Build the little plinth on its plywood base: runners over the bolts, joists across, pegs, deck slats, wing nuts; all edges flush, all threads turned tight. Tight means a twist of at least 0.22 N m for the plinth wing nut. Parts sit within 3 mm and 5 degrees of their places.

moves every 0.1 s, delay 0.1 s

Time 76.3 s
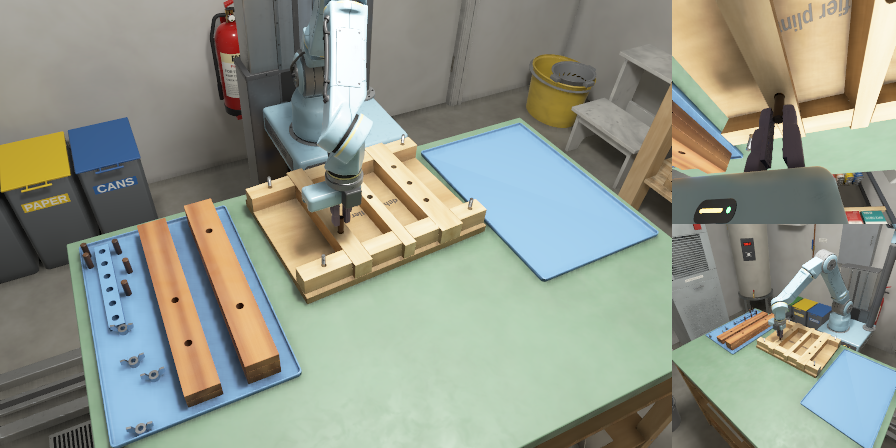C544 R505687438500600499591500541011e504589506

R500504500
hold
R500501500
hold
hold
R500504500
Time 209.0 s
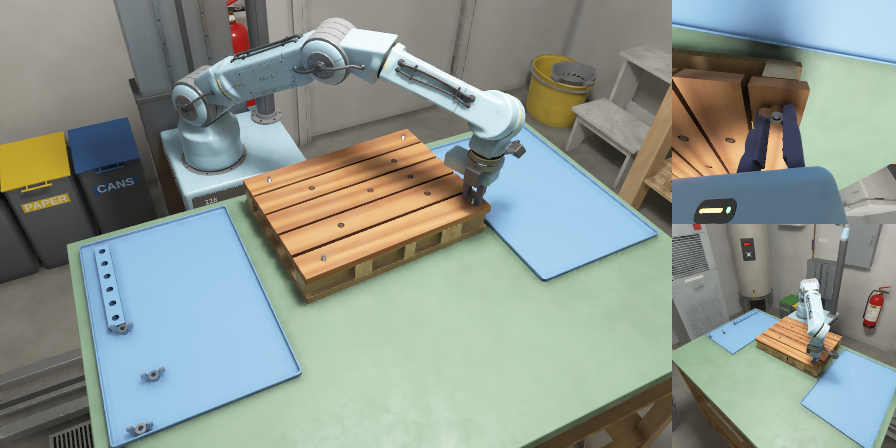C544 R572688453499600500567500425016e500622488

R498500499500526500500
R499500499500517500500
hold
hold
hold
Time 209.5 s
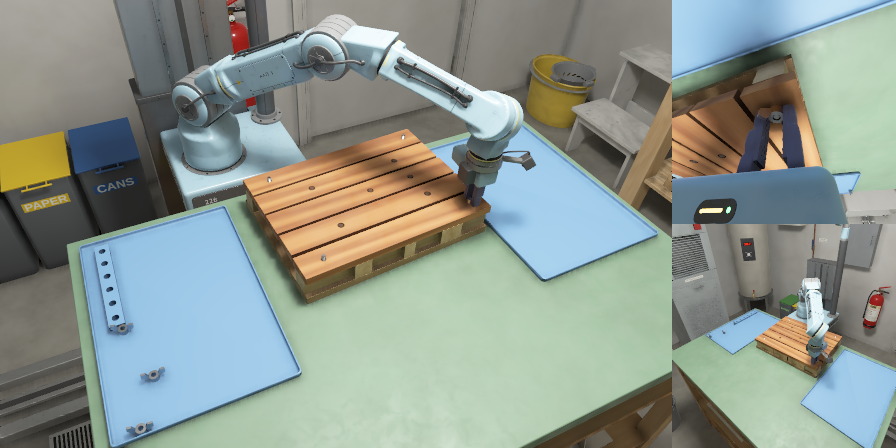C544 R572688452500600500535500406016e500621489

R500500500500502500513
hold
hold
hold
hold
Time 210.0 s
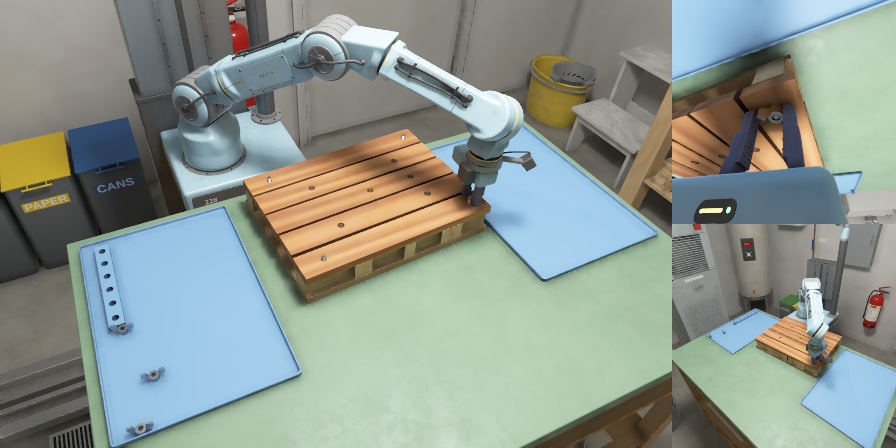C544 R572688452500600500534500406029e500621489

hold
R500498499
R500493497
R500487496
R498482497
R490485496500498500500e490489496
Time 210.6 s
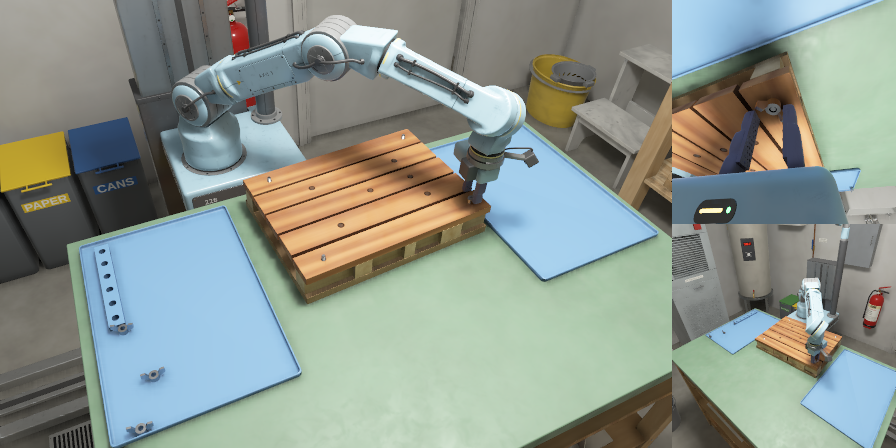C544 R572684451500600500533500406029e500621489

R479492492500495500500e482481493
R467498486500492500503
R458499484500489500500
R452500481500488500500
R450500480500488500500
